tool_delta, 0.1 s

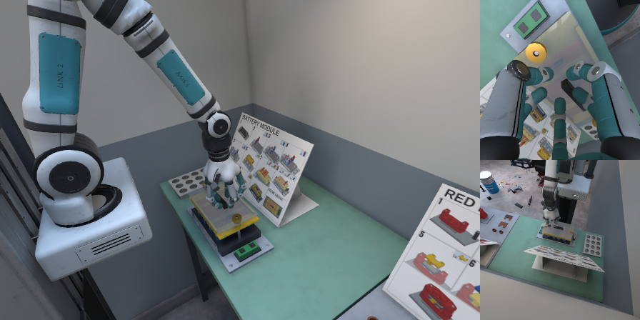R -92 500 649, -1 100 1, -50 -1 87, 40, tips 0 -28 146, 26 -9 146, 16 22 147, -16 23 147, -26 -9 146. Base. Camera 656, -5 49 87, 100 10 0

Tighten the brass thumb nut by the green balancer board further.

R500482502501500455499t500500500i500500500m501500500r500500500l500500500 B500500500
